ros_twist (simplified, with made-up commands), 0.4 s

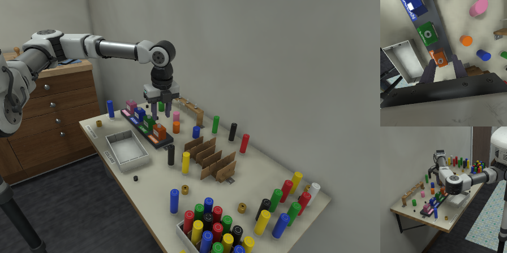R 648 155 110, -1 8 -100, 100 8 0, 40. Base. Camera 433 -481 521, 39 73 -56, 90 -43 7

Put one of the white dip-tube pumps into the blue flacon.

twist: {linear: {x: 0.116, y: 0.131, z: 0.033}, angular: {x: -0.07, y: 0.00, z: -0.62}}
gripper: {position: 0.040}
cmd_vel: {linear: {x: 0.000, y: 0.000}, angular: {z: 0.000}}
